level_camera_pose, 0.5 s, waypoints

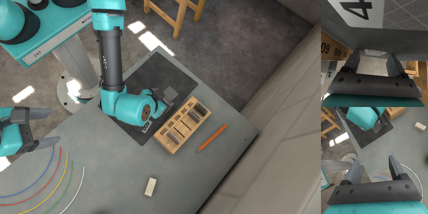R -253 486 118, 60 74 30, 44 1 -90, 68. L 49 655 273, 47 74 48, -72 0 70, 68. Camera 680, 6 94 35, 100 -7 0
R437622280560574530544501410068 L512664318547574548428500570068

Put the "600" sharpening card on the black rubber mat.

R437621280 L512658316542580543428500570068
